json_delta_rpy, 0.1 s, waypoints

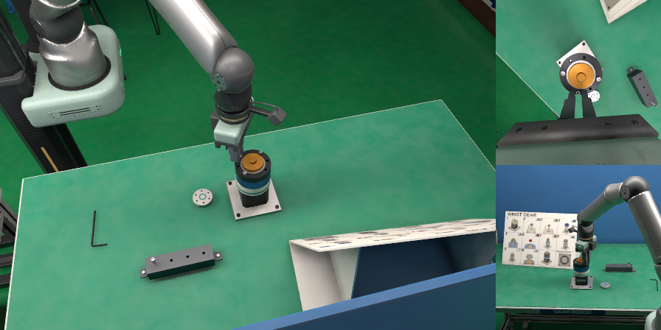R 385 -412 146, 0 0 -100, -50 -86 0, 12. Camera 291 -962 827, 13 60 -79, 97 -23 -2

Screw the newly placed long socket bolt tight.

{"arm": {"position": {"x": -0.8, "y": -1.7, "z": 0.1}, "rotation": {"roll": 0.0, "pitch": 0.0, "yaw": 20.9}}}
